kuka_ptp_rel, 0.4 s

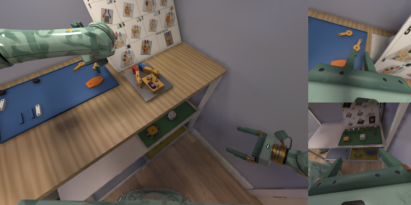R joints -28 57 8 107 134 -40 98, 381 -344 697, 55 65 -52, 77 -64 2, 110. L joints 105 36 -100 100 83 -113 -37, 643 251 901, 56 45 -70, 63 -78 0, 25. Torso joints 214. Base. Camera 194 1 1235, 57 1 -82, 2 -100 0

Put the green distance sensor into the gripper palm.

L: PTP_REL {A1 -1.39, A2 0.45, A3 -0.58, A4 -2.02, A5 -1.75, A6 0.84, A7 0.51}
